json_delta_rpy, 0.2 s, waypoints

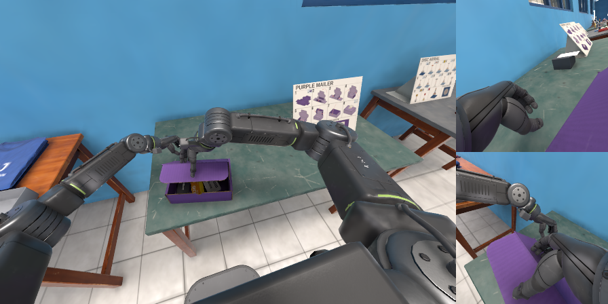R 456 23 975, -29 34 -89, 93 32 -18, 71, tips 13 -2 105, 18 81 105, 4 81 105, -11 82 102, -23 80 90. L 629 47 877, -8 -45 -89, -79 57 -21, 18, tips 13 -24 105, 18 -55 105, 3 -54 105, -11 -55 102, -23 -56 92. Base. Camera 131 -21 1374, 65 -19 -74, -27 -96 0

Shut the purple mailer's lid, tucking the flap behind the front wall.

{"right": {"position": {"x": -0.1, "y": -0.1, "z": -0.1}, "rotation": {"roll": 0.0, "pitch": 0.1, "yaw": 0.0}, "thumb": {"thumb_x": 0.0, "thumb_y": -0.3, "thumb_z": 0.0}, "index": {"index_x": -0.1, "index_y": -0.4, "index_z": 0.1}, "middle": {"middle_x": 0.1, "middle_y": -1.0, "middle_z": 0.0}, "ring": {"ring_x": 0.0, "ring_y": 0.2, "ring_z": 0.0}, "little": {"little_x": -0.5, "little_y": 0.9, "little_z": -0.4}}, "left": {"position": {"x": -4.2, "y": -21.1, "z": -14.4}, "rotation": {"roll": 5.4, "pitch": 0.6, "yaw": -11.7}, "thumb": {"thumb_x": -0.1, "thumb_y": -0.1, "thumb_z": 0.0}, "index": {"index_x": 0.0, "index_y": -0.1, "index_z": 0.2}, "middle": {"middle_x": 0.5, "middle_y": -0.8, "middle_z": -0.8}, "ring": {"ring_x": 0.4, "ring_y": -0.2, "ring_z": -0.5}}, "base": {"forward": 0.1, "left": -0.1, "turn_left": 0.0}}
